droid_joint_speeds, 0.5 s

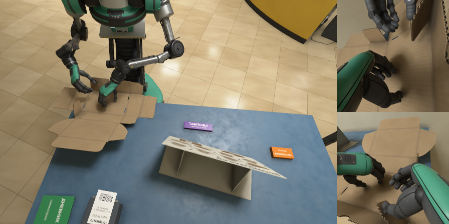R joints -12 13 6 133 43 -60 26, 427 -139 851, 16 69 -70, 99 -14 8, 38, tips 16 21 124, 21 74 125, 4 74 125, -12 75 121, -28 76 110. L joints 47 24 -58 102 38 -59 -11, 496 -46 800, 27 3 -96, -38 92 -7, 39, tips 14 -20 124, 21 -75 126, 4 -74 125, -13 -75 122, -28 -77 109. Torso joints 227. Base. Camera 1080 217 1631, -52 6 -85, 5 100 4

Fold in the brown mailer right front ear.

[0.15, 0.11, 0.08, 0.02, 0.11, -0.13, 0.11, 0.58, -0.001, -0.003, 0.000, 0.000, 0.000, 0.000, 0.000, 0.000, 0.000, 0.000, 0.000, 0.000, 0.000, 0.000, 0.000, 0.00, 0.00, 0.00, 0.00, 0.00, 0.00, 0.00, 0.55, 0.000, 0.000, 0.000, 0.000, 0.000, 0.000, 0.000, 0.000, 0.000, 0.000, 0.000, 0.000, 0.000, 0.000, 0.000, 0.002, 0.000, 0.000, 0.000]
